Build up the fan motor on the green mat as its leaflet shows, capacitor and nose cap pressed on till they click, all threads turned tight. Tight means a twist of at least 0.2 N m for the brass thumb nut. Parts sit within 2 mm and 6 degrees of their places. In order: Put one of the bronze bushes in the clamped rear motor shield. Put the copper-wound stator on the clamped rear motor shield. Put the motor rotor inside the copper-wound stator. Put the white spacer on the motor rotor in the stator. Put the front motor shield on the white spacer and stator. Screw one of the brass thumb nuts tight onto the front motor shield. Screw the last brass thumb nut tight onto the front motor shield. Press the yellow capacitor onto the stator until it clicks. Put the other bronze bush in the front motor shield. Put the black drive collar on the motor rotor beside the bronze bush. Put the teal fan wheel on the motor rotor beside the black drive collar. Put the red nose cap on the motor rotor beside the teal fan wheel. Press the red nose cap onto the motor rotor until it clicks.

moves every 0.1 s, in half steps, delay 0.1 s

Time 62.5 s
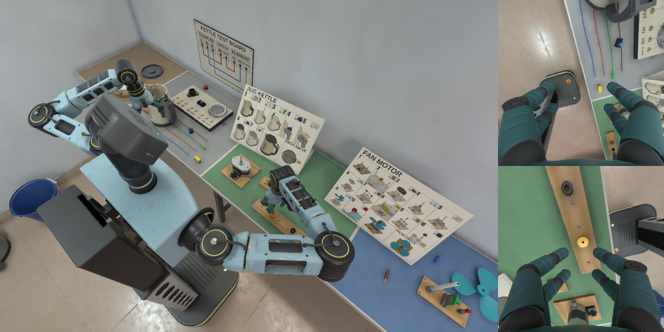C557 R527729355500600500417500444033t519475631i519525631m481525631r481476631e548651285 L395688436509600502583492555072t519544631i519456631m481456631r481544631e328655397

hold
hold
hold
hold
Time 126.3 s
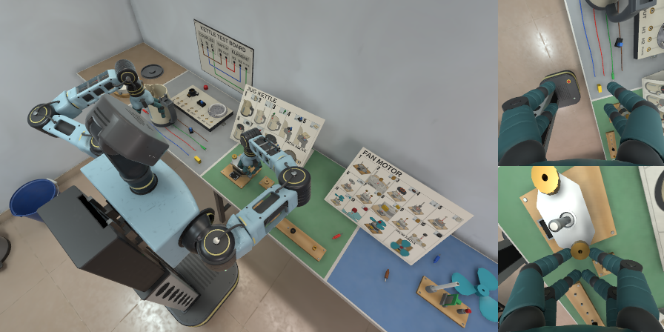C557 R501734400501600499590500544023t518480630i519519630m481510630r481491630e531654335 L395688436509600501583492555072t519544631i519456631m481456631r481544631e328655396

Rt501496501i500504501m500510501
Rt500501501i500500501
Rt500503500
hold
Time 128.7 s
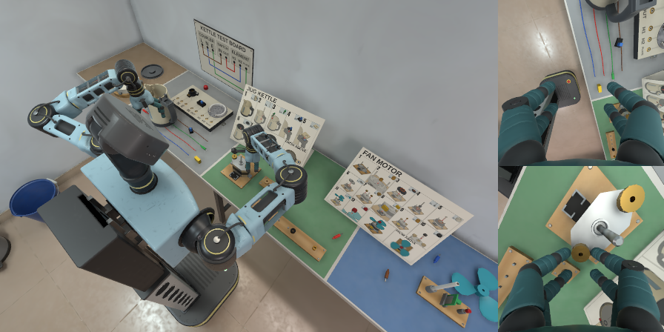C557 R503733405500600500501500600027t519478631i519522631m481522631r481478631e529656336 L395688436509600501583492555072t519544631i519456631m481456631r481544631e328655396

R500500497t500505500i500495500m500495500r500504500
hold
Ri500494500m500495500
Rt500499500i500499500m500495500r500504501
Rm500495500r500504501
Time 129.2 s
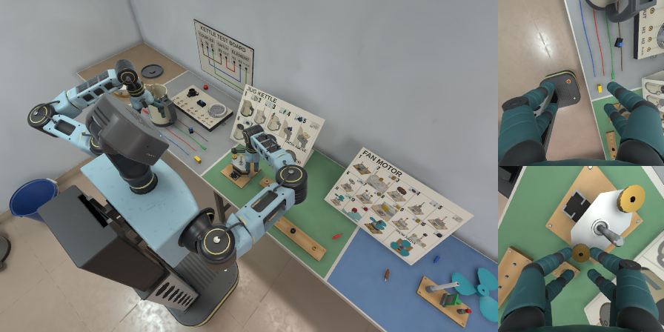C557 R503733405500600500501500600021t519481631i519519632m481516631r481482631e529656336 L395688436509600502583492555072t519544631i519456631m481456631r481544631e328655396

Rm500495500r500504500
Rm500495500r500505500
Rm500495500r500506500
Rm500495500
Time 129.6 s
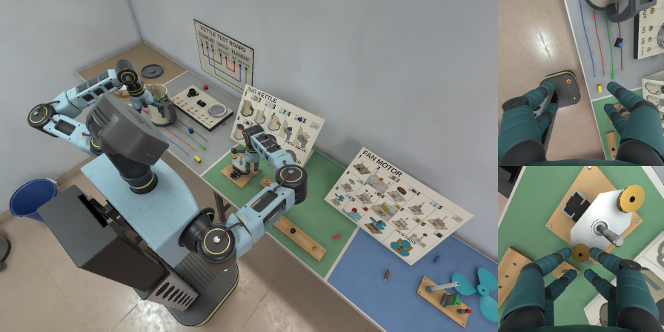C557 R503733405500600500501500600023t519480631i519519632m481511631r481488631e529656336 L395688436509600501583492555072t519544631i519456631m481456631r481544631e328655396

Rm500495500r500505500
Rm500495500r500506500
hold
Rt500510496i500483493m500486492r500514492
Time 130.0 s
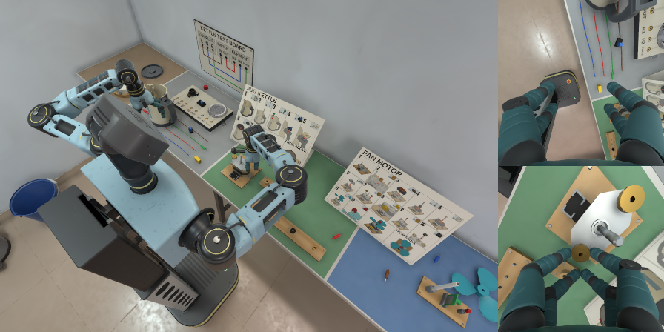C557 R503733405500600500501500600021t519481631i519518631m481506631r481493631e529656336 L395688436509600501583492555072t519544631i519456631m481456631r481544631e328655396

Rt500521491i500468484m500472481r500527481
Rt500527486i500459474m500464470r500536471
Rr500535472
hold
Rm500466472
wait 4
R501496496
hold
hold
R499496494500514500500
R499496492500524500500
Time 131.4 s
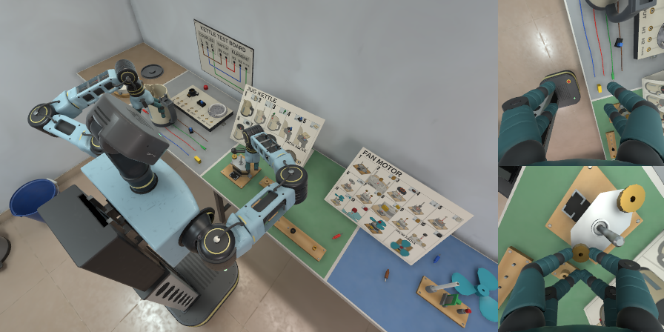C557 R503734405500600501501499600017t519483630i519517631m481504630r481495630e530656336 L395688436509600501583492555072t519544631i519456631m481456631r481544631e328655396

R499496492500524500500
hold
hold
hold
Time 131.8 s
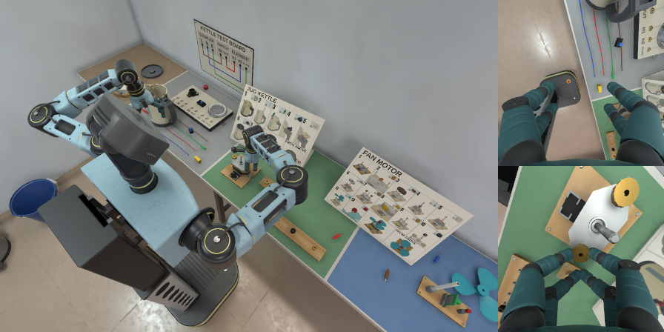C557 R503734405501600501513499599017t518483629i519517631m481504630r481495630e530656336 L395688436509600501583492555072t519544631i519456631m481456631r481544631e328655396

hold
R499496494499506502500
R499496494499514502500
R500496493500518500500
R500496493502520501500
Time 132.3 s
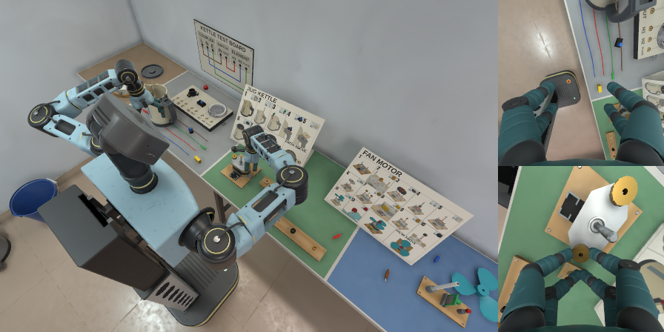C557 R503734404500600500518500598017t518483630i519517631m481504630r481495630e530656336 L395688436509600501583492555072t519544631i519456631m481456631r481544631e328655396

hold
hold
R501496496500504500500
hold
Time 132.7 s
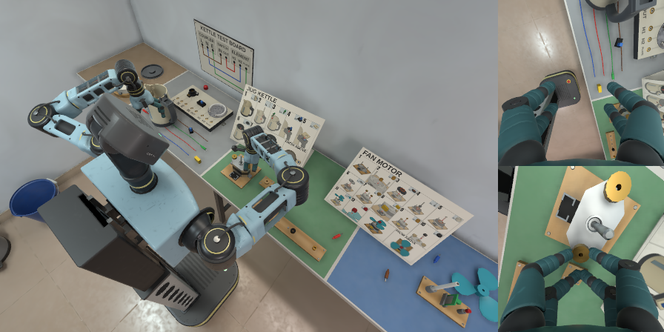C557 R503734404500600501524499597017t518483630i519517631m481504630r481495630e530656335 L395688436509600501583492555072t519544631i519456631m481456631r481544631e328655396

hold
Rt501519492i500468482m500472481r500528481
Rt500507498i500488496m500490495r500510495
Rt500499500i500501500m500501500r500499500
Rt500497500i500503500m500503500r500497500
Rt500495500i500504500m500505500r500495500
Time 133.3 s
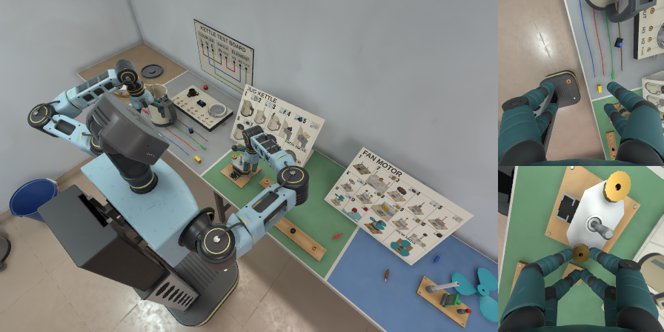C557 R503733404500600501525499597021t517482630i519519631m481506631r481493631e530656335 L395688436509600501583492555072t519544631i519456631m481456631r481544631e328655396

Rt501492500i500505499m500515500r500487500
R500500497t501495501r500487501
Rt501500501i500501500m500512501
Rm500506500r500494500
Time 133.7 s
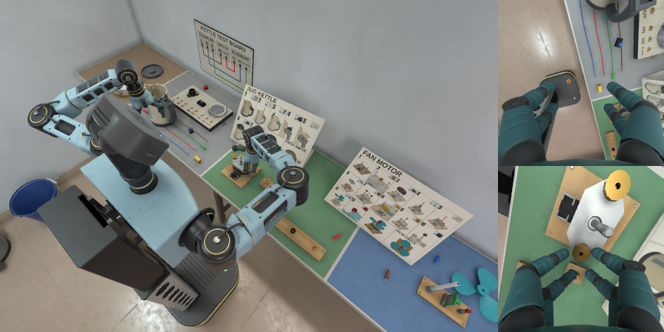C557 R503733404500600501525499597033t518475630i519524631m481518631r481482631e530656335 L395688436509600501583492555072t519544631i519456631m481456631r481544631e328655396

hold
hold
R501468496 L509494494502510501500t500493501i500505500m500505500r500495500
R503436490 L521490489503522502500t500487501i500511500m500511500r500489500
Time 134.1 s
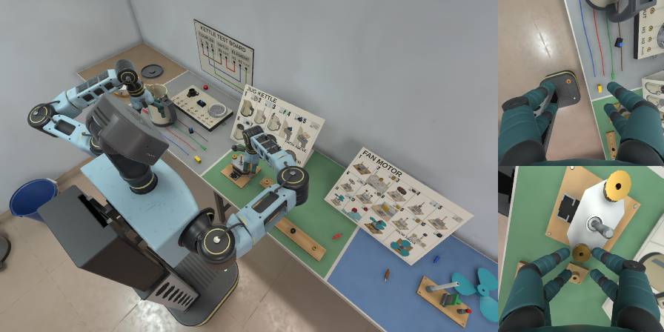C557 R503733404500600500525499597029t519477631i519523631m481522631r481478631e531655335 L395688436509600501583492555072t519544631i519456631m481456631r481544631e328655397

R515410467e528446463 L541504483506542505500t500489500i500511500m500511500r500489500
R526402437 L557524478510558507500t500497499i500506499m500506499r500494499
R541404403502500501500 L573548480513574510500t500484496i500524494m500525494r500475494
R551410380502500501500 L582566482516582509500t500495499i500507499m500507499r500493499
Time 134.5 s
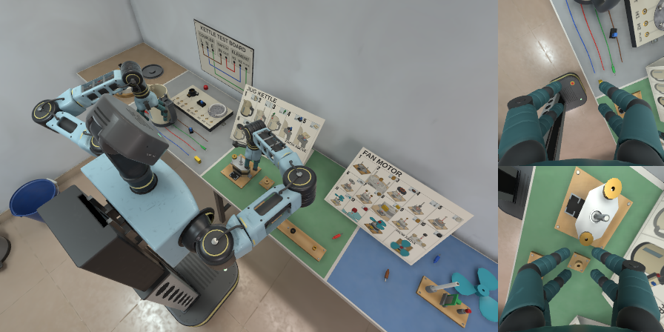C557 R506718397500600502525498597029t519477631i519523631m481522631r481477631e538646325 L402691434506600503595494531051t519533631i519466631m481466631r481534631e332654404

R557420365502500501500 L589582482516586505500t500485497i500521495m500521495r500479495
R559428359500500500500e541470350 L590594481517588501500t500507502i500491502m500491502r500509502
R560436355500500500500e527480342 L587606475518586499500m500490502
R560442352e512494336 L580614471518582496500
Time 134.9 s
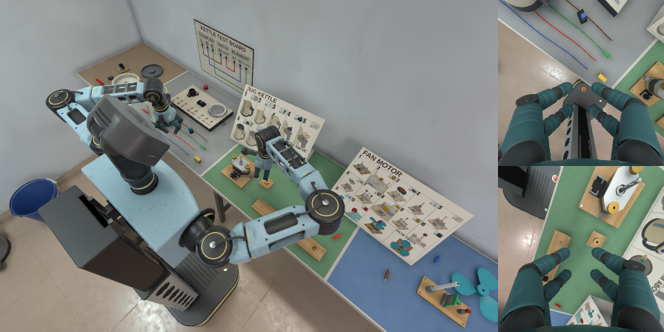C557 R516704375500600505525496597029t519477631i519523631m481522631r481477631e546640298 L418706432505599510598497478030t519525630i519478629m481479629r481522629e341653415

R561448350500500500500e494508332 L565616464515572497500
R562452349 L547614461512562494500
R562454349500500500500 L531612463509548494500
R561458348 L520612467508536493500
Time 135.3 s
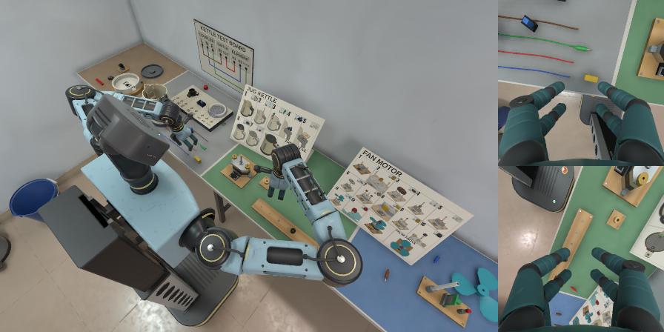C557 R528695349500600507525493597029t519477631i519523631m481522631r481477631e543644267 L430726426511598515580500440046t519531631i519469631m481469631r481531631e349656422

R561462348500500500500 L511596478506524495500
R562466349 L506572489
R560474355500500500500 L501540496
R555484366e416558419
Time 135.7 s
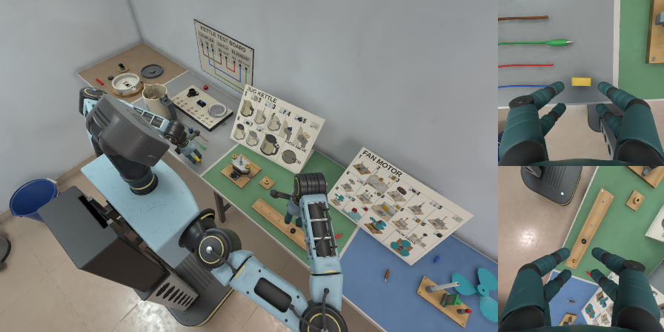C557 R539688323500600509525491596029t519477631i519523631m481522631r481477631e529654242 L432742423516598516571500429047t519531631i519469631m481469631r481531631e353660425

R541498393 L497504500500500500500
R528508426497500500500
R516510459
hold
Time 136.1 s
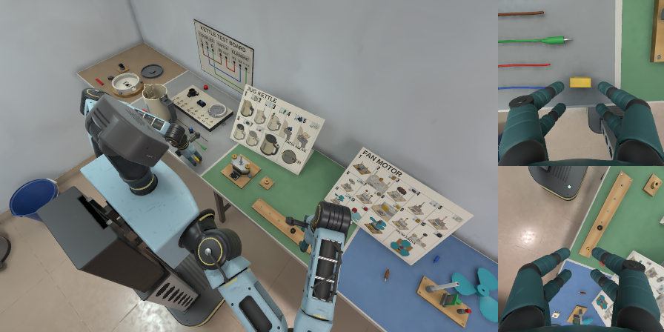C557 R546688306500600510525491596029t519477631i519523631m481522631r481477631e519661234 L432743423516597516570500429047t519531631i519469631m481469631r481531631e354660425

hold
hold
hold
hold
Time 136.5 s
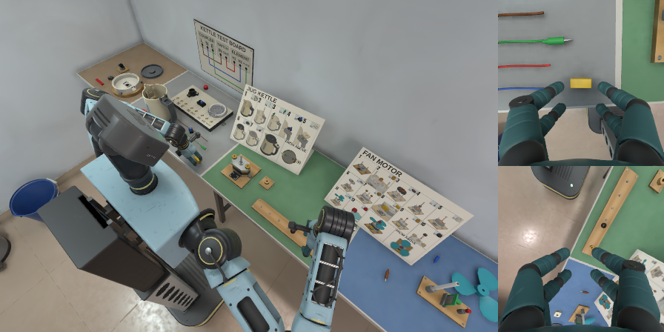C557 R547688304500600508525492596029t519477631i519523631m481522631r481477631e519661234 L432743423516597516570500429047t519531631i519469631m481469631r481531631e354660425

hold
R497500500
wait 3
L498516499
L498532499e514504508
